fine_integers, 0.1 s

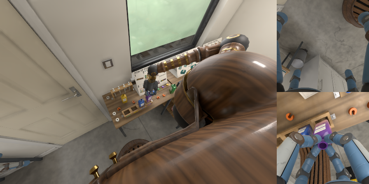R 439 -410 1001, 0 1 -100, -96 -29 0, 18, tips 0 -18 178, 18 0 179, 0 20 178, -20 0 179. L 366 514 1194, 0 0 -100, 0 -100 0, 195, tips 0 110 179, 110 0 179, 0 -110 179, -110 0 179. Base. Head -35 55. Camera 92 -42 1732, 47 -33 -82, -57 -82 0
43903,-41027,100113,-25151,18750,94,1837,0,-1824,17847,1806,-27,17930,21,1973,17833,-1959,-15,17890,36599,51403,119429,31404,8,-22,19540,0,10976,17883,10984,0,17878,-2,-10983,17879,-10982,0,17879,0,0,0,-6075,9631

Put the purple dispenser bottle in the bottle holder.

43882,-40991,99262,-25276,18558,79,345,0,-1048,17442,519,-3,17291,2,905,17280,-741,-16,17244,36625,51421,119384,31398,13,-11,19540,0,10976,17883,10984,0,17878,-2,-10983,17879,-10982,0,17879,11,-8,1,-6068,9632
